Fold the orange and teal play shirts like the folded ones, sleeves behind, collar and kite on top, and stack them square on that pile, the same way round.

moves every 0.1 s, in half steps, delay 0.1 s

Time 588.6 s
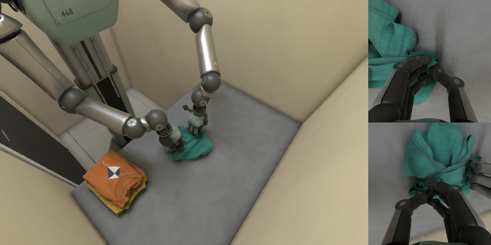C555 R490679343526596505572477565000t500495644i523499644m500512650r477494644e392623365 L513691370497600492575507565000t500507645i523495645m500489648r477502645e516589444

hold
hold
L497498500
hold
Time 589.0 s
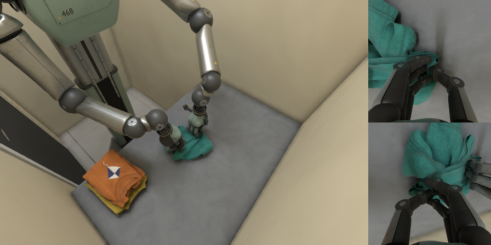C555 R490679343526596505572477565000t500495644i523499644m500512650r477494644e392623365 L513691370497600492575508565000t500507645i523495645m500489648r477502645e517590444

hold
hold
R499492499499500499500 L500492500499500499500
R499486496495500497500 L503484500495498497500
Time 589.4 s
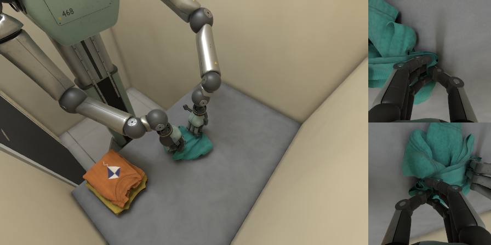C555 R490679343526596505572477565000t500495644i523499644m500512650r477494644e392623365 L513690370497600492575508565000t500506645i523495645m500488649r477502645e517589444

R499484493493500495500 L504478502493498495500
R499482493493500495500 L505476503493498495500
R500482492495500497500 L506474500493498495500r500502499
R502482490493500495500 L507472499493498495500
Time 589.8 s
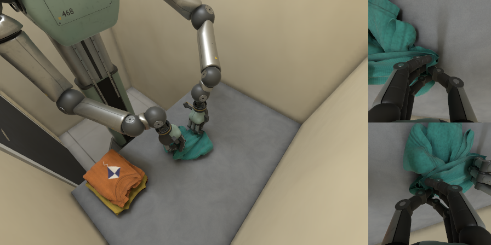C555 R490676342529596500572478566000t500495644i523499644m500512650r477494644e390623364 L515686370500599487575508566000t500505645i523495645m500488649r477503644e518588448

R502480490493500495500 L510472499493498495500
R501478489493500495500 L510472499493496495500
R503478489492500494500 L507472499493496495500
R505478490492500494500 L509470498490498495500
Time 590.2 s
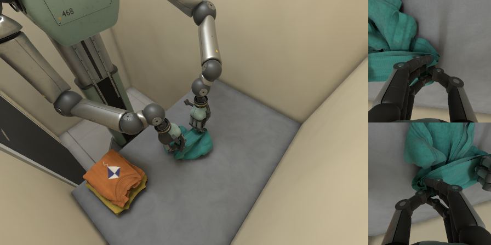C555 R491672339532595495571479567000t500495644i523499644m500512650r477494644e389623362 L517680370504598482573509567000t500505645i523495645m500488649r477503644e520586453

R503478489493500495500 L511470498492498494500
R505478488495500497500 L513470499492496494500
R506480486495500497500 L513470496492496494500
R508478488495500497500 L514470495493498493500
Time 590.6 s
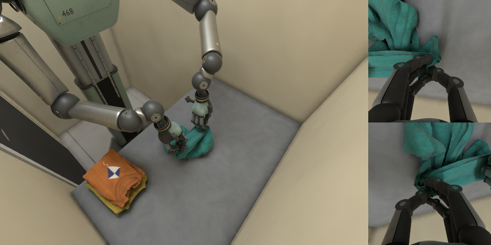C555 R493667336535593491570480568000t500495644i523499644m500512650r477494644e388623358 L520674369508597476572511568000t500505645i523495645m500488649r477503644e522584457

R506476486495500497500 L516468494493498493500
R506476486495500497500 L516468494493496493500
R508476488493500495500 L516470494493496493500m500515494
R509478489493500495500 L515470492493498493500
